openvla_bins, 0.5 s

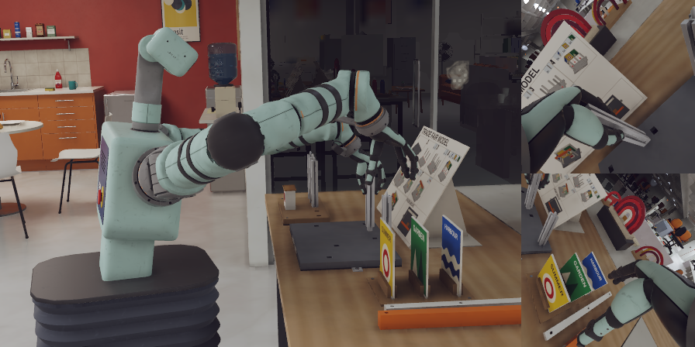R 255 7 1321, 3 98 20, 88 -12 46, 81, tips 13 -10 103, 18 89 104, 3 90 105. L 291 44 1775, 3 98 20, -100 3 -2, 15, tips 13 -25 105, 17 -53 106, 3 -53 105. Base. Camera 1413, -3 -98 -20

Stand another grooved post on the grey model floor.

128 128 128 128 128 128 255 128 128 128 128 128 128 128 128 128 134 132 112 128 128 128 2 128 128 128 128 128 128 128 128 128 128 128 128
